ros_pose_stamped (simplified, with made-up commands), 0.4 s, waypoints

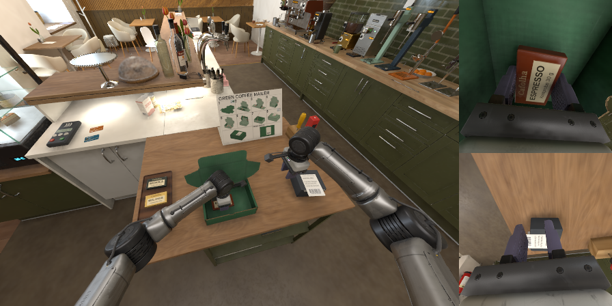R 571 -270 1103, 0 0 -100, 99 16 0, 30. L 541 3 933, 0 0 -100, -99 -16 0, 55. Base. Head -4 49. Camera 238 -6 1618, 66 -5 -75, -7 -100 0
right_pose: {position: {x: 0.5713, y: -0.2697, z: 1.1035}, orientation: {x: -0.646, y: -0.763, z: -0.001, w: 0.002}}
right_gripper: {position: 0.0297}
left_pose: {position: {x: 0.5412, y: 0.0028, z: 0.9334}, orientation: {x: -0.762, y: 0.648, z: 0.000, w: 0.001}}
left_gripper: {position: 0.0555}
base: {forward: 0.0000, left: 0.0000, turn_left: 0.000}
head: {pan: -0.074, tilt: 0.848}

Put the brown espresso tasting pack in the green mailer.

right_pose: {position: {x: 0.5719, y: -0.2697, z: 1.1037}, orientation: {x: -0.646, y: -0.763, z: -0.001, w: 0.002}}
left_pose: {position: {x: 0.5417, y: 0.0040, z: 0.9181}, orientation: {x: -0.762, y: 0.648, z: -0.001, w: 0.001}}
left_gripper: {position: 0.0785}
base: {forward: 0.0000, left: 0.0001, turn_left: 0.000}
